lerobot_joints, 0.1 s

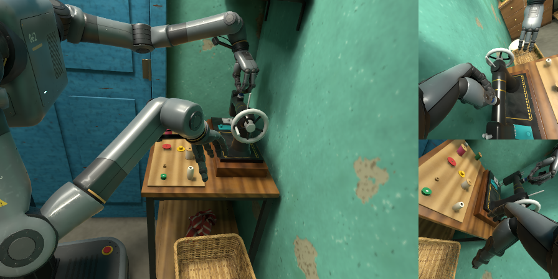R joints 8 29 -25 126 28 -75 -25, 517 -125 136, 31 -16 -94, 49 87 1, 96, tips 17 -13 122, 29 106 123, 6 107 125, -18 107 121. L joints 66 40 -37 66 89 -80 -41, 695 147 269, -1 1 -100, -32 95 1, 0, tips 26 -46 119, 24 -53 121, 6 -61 123, -14 -42 56. Torso joints 658. Base. Camera 334 -661 548, 26 82 -50, 96 -25 10
{"right_j1.pos": 8.2, "right_j2.pos": 28.8, "right_j3.pos": -25.1, "right_j4.pos": 126.0, "right_j5.pos": 28.4, "right_j6.pos": -74.7, "right_j7.pos": -24.6, "right_grip.pos": 100, "right_thumb_x.pos": 16.9, "right_thumb_y.pos": -12.7, "right_thumb_z.pos": 121.9, "right_index_x.pos": 29.1, "right_index_y.pos": 106.0, "right_index_z.pos": 123.5, "right_middle_x.pos": 5.6, "right_middle_y.pos": 107.0, "right_middle_z.pos": 124.6, "right_ring_x.pos": -18.0, "right_ring_y.pos": 106.8, "right_ring_z.pos": 121.1, "left_j1.pos": 65.7, "left_j2.pos": 40.4, "left_j3.pos": -37.1, "left_j4.pos": 66.3, "left_j5.pos": 89.4, "left_j6.pos": -80.2, "left_j7.pos": -40.7, "left_grip.pos": 0, "left_thumb_x.pos": 25.9, "left_thumb_y.pos": -45.5, "left_thumb_z.pos": 118.5, "left_index_x.pos": 24.1, "left_index_y.pos": -53.3, "left_index_z.pos": 121.0, "left_middle_x.pos": 5.6, "left_middle_y.pos": -60.8, "left_middle_z.pos": 123.0, "left_ring_x.pos": -13.5, "left_ring_y.pos": -42.4, "left_ring_z.pos": 56.4, "t1.pos": 658.1, "forward.pos": 0.0, "left.pos": 0.0, "turn_left.pos": 0.0}

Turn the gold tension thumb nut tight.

{"right_j1.pos": 8.6, "right_j2.pos": 28.7, "right_j3.pos": -25.3, "right_j4.pos": 125.3, "right_j5.pos": 28.5, "right_j6.pos": -74.7, "right_j7.pos": -24.6, "right_grip.pos": 100, "right_thumb_x.pos": 16.8, "right_thumb_y.pos": -12.7, "right_thumb_z.pos": 121.9, "right_index_x.pos": 29.1, "right_index_y.pos": 105.9, "right_index_z.pos": 123.5, "right_middle_x.pos": 5.6, "right_middle_y.pos": 107.0, "right_middle_z.pos": 124.6, "right_ring_x.pos": -18.0, "right_ring_y.pos": 106.8, "right_ring_z.pos": 121.1, "left_j1.pos": 74.9, "left_j2.pos": 32.8, "left_j3.pos": -36.8, "left_j4.pos": 44.2, "left_j5.pos": 94.3, "left_j6.pos": -90.6, "left_j7.pos": -65.4, "left_grip.pos": 0, "left_thumb_x.pos": 21.9, "left_thumb_y.pos": -56.5, "left_thumb_z.pos": 114.5, "left_index_x.pos": 24.1, "left_index_y.pos": -50.3, "left_index_z.pos": 121.1, "left_middle_x.pos": 5.6, "left_middle_y.pos": -49.8, "left_middle_z.pos": 119.0, "left_ring_x.pos": -13.5, "left_ring_y.pos": -42.4, "left_ring_z.pos": 57.3, "t1.pos": 658.3, "forward.pos": 0.0, "left.pos": 0.0, "turn_left.pos": 0.0}
